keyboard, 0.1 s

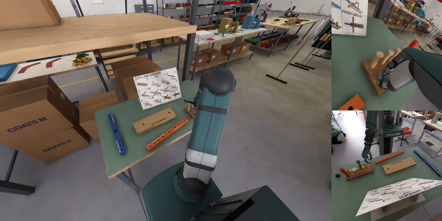R 221 662 641, -15 98 8, 46 0 89, 13, tips 15 27 124, 15 67 125, 7 44 63. Base. Head -25 47. Camera 753, 0 73 69, 100 0 0

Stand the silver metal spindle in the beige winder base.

> a22 r5 s6 q2 x13
